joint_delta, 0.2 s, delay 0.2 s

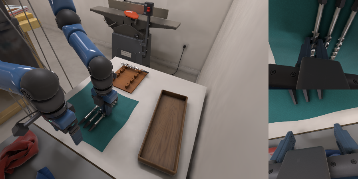R joints -6 10 90 0 -100 -83, 495 -171 879, 0 0 -100, 100 -1 0, 88. L joints -26 23 63 0 -87 -64, 523 0 837, 0 0 -100, -100 0 0, 15. Torso joints 769. Base. Camera 797 -277 1323, -34 65 -69, 87 50 4

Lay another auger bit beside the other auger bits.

L501500500500500499515 B500500500
